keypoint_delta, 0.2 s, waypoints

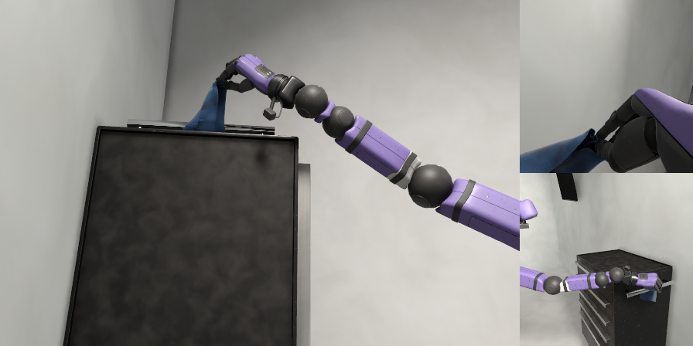R -22 1206 720, -70 70 10, -44 -54 72, 0, tips 15 43 122, 22 54 121, 2 48 122, -12 48 119, -28 50 106. Camera 2152, 5 93 37, 100 -6 0

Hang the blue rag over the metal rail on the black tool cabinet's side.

R513545510493494477491492487t505532480i498480491m503492495r500500500l500500500
